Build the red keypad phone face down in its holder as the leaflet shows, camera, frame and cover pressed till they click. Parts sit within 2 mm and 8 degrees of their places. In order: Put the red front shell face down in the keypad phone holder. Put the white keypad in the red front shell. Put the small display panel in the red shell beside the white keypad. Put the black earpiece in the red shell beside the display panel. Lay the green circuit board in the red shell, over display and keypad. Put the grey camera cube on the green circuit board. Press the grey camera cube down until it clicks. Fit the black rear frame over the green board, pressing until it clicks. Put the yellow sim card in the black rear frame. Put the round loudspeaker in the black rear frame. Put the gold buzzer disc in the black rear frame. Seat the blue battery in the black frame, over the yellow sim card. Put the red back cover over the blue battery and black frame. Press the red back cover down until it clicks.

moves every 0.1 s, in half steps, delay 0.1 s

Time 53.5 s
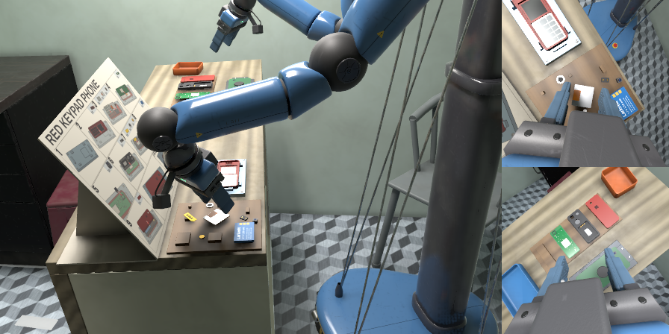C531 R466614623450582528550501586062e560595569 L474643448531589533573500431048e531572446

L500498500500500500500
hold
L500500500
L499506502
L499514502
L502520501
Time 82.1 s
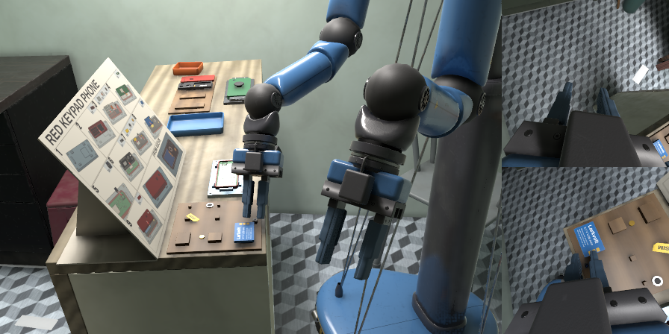C531 R491648440487580442403500523017e547589537 L521613364466582454419500559043e584595451

R500506500
hold
hold
R500500500500500500497
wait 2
R502498501500500500496
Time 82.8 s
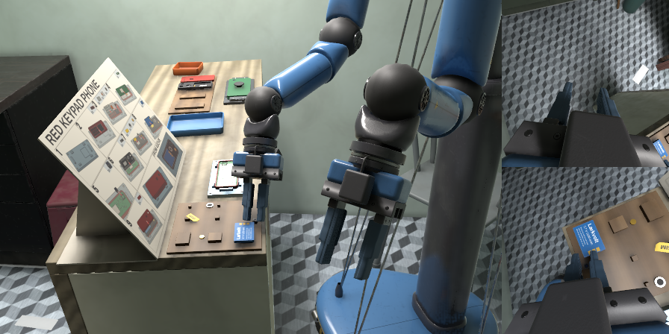C531 R491649440487580442403500522017e547588537 L521613364466582454419500559043e584595451

R502498501500500500497
hold
R500500500500500500497
hold
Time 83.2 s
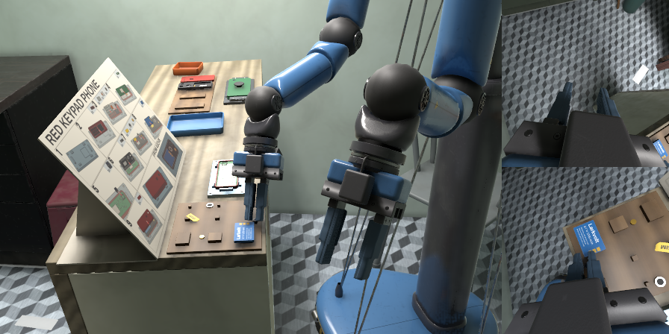C531 R491649440487580442403500522011e547588537 L521613364466582454419500559043e584595451

hold
hold
R500492500
R499480502500500500496
R497462512
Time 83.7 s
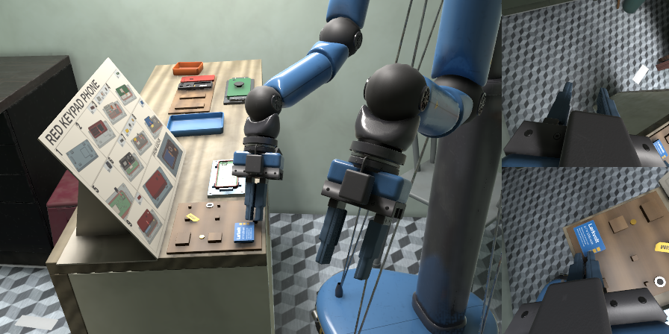C531 R491648440487580442403500523008e547588537 L521613364466582454419500559043e584595451

R492448527500498500500
R482450557500494500508
R473462588500490500500
R465478609500488500500
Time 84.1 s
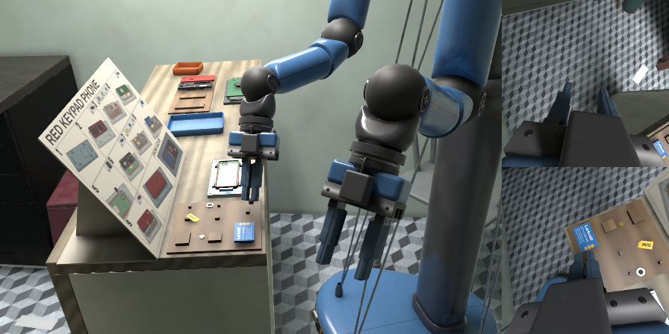C531 R489639447488580442402500521008e548590542 L521613363466582454419500559043e584595451

R464492614500486500500
R465500617501486498500
R466506613501486498500
R466512605500488500508
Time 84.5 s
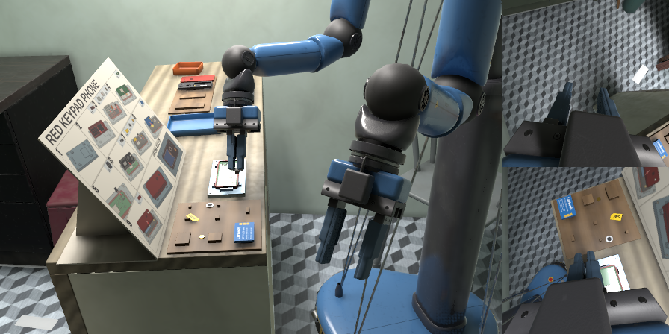C531 R481636471494580440401501511008e550593552 L521613364466582454419500559043e584595451

R472518594500490500500
R476524576502492501500
R482528557502494501500
R488526536
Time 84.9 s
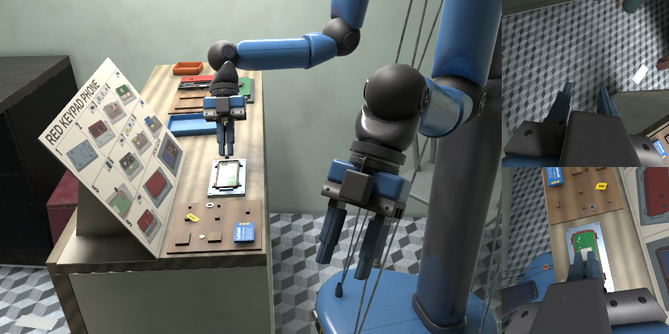C531 R475639491499580440400501503008e550593557 L521613364466582454419500559043e584595451

R494520521500498500500
R497512510
R499504504
hold
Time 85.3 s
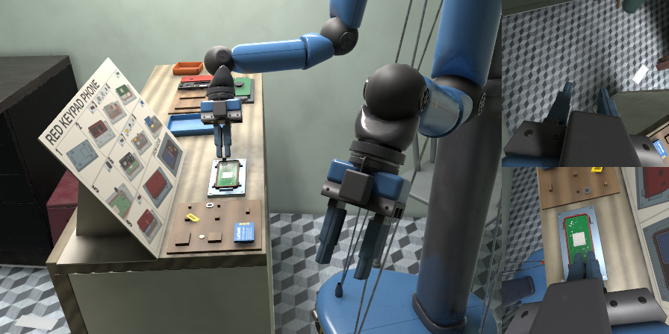C531 R473644497500580440400501501008e549593558 L521613364466582454419500559043e584595451

R500500500
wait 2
R500506500
R500510500
R500510500
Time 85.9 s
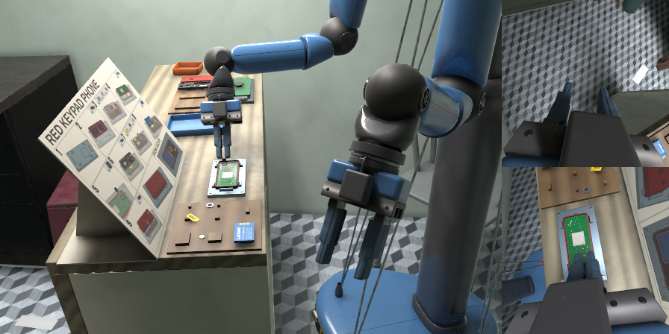C531 R473645497500580440400501501008e549593558 L521613364466582454419500559043e584595451

R500508500
hold
hold
hold
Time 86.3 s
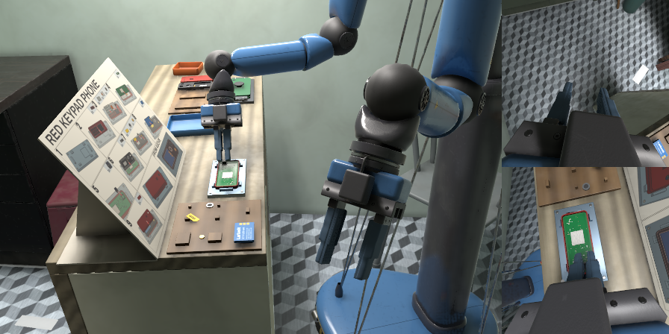C531 R473646497500580440400501501008e549593558 L521613364466582454419500559043e584595451

R500500500500500500510
R500500500500500500506
hold
hold
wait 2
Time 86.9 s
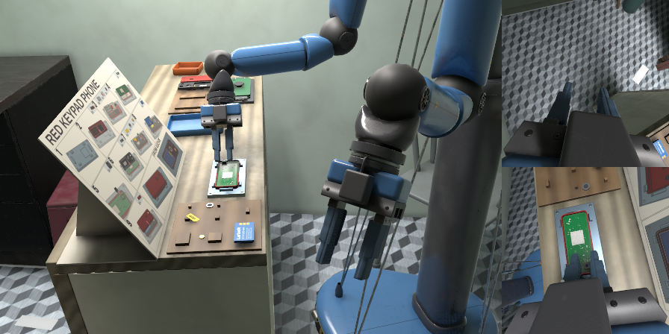C531 R473646497500580440400501501018e549593558 L521613364466582454419500559043e584595451

hold
hold
R502496501
R502492501
R500490500
